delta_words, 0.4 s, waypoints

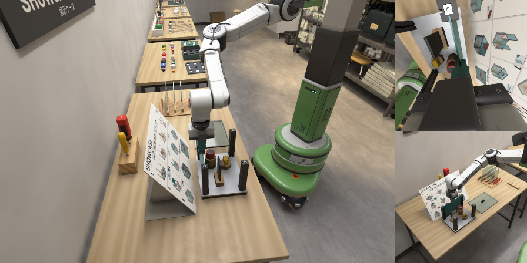R -8 604 681, 0 100 0, -99 0 -10, 2. Base. Camera 768, -2 60 80, 100 4 0

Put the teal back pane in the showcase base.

R right 0 tipaway 0 open 13 B500500500
